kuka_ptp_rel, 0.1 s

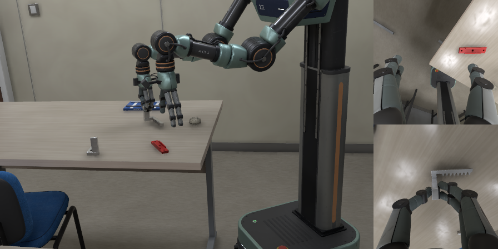R joints 27 7 70 6 -97 -102, 561 -293 824, 1 0 -100, -17 98 0, 9, tips 0 -14 145, 12 13 147, -12 13 146. L joints 38 -10 70 -8 -108 94, 598 157 925, 0 0 -100, 0 -100 0, 126, tips 0 75 145, 12 -74 147, -12 -74 147. Torso joints 772. Base. Camera 987 1446 1366, -31 -89 -33, -94 35 -6

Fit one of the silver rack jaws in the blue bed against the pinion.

R: PTP_REL {A1 -0.69, A2 1.51, A3 2.10, A4 1.41, A5 -1.47, A6 7.16}
R: GRIP(0.0)
R: SET_index({index_x 0.0, index_y -0.5, index_z -1.0})
